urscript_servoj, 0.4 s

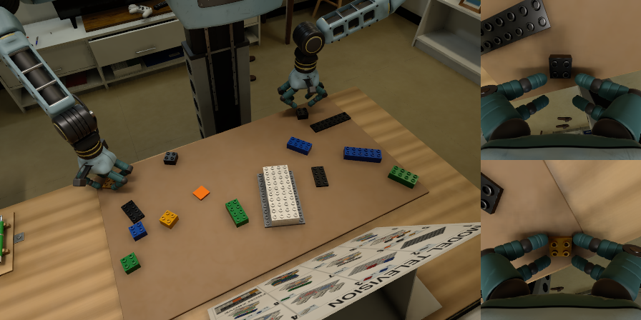R joints 58 98 -106 116 -111 45 -34, 256 -447 6, 1 0 -100, -50 -86 0, 30, tips 19 -23 109, 19 23 109, -19 23 109, -19 -22 109. L joints 67 53 -119 139 -137 73 -8, 218 154 34, 0 0 -100, -28 -96 0, 33, tips 19 25 109, 19 -25 109, -19 -25 109, -19 25 109. Torso joints 741. Base. Camera 879 -294 682, -62 22 -75, 39 92 -5
servoj([1.0039, 1.7187, -1.8562, 2.0212, -1.9439, 0.7796, -0.5971]) # right
rq_move(187) # right
set_thumb([0.019, -0.023, 0.109]) # right
set_index([0.019, 0.023, 0.109]) # right
set_middle([-0.019, 0.023, 0.109]) # right
set_ring([-0.019, -0.022, 0.109]) # right
servoj([1.1699, 0.9220, -2.0798, 2.4282, -2.3919, 1.2719, -0.1481]) # left
rq_move(180) # left
set_thumb([0.019, 0.025, 0.109]) # left
set_index([0.019, -0.025, 0.109]) # left
set_middle([-0.019, -0.025, 0.109]) # left
set_ring([-0.019, 0.025, 0.109]) # left
set_torso([0.741])
set_base([0.000, 0.000, 0.0000])

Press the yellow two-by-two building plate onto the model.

servoj([1.0024, 1.7119, -1.8581, 2.0180, -1.9479, 0.7772, -0.5911]) # right
rq_move(205) # right
set_thumb([0.019, -0.015, 0.109]) # right
set_index([0.019, 0.015, 0.109]) # right
set_middle([-0.019, 0.014, 0.109]) # right
set_ring([-0.019, -0.014, 0.109]) # right
rq_move(181) # left
set_thumb([0.019, 0.024, 0.109]) # left
set_middle([-0.019, -0.026, 0.110]) # left
set_ring([-0.019, 0.025, 0.110]) # left
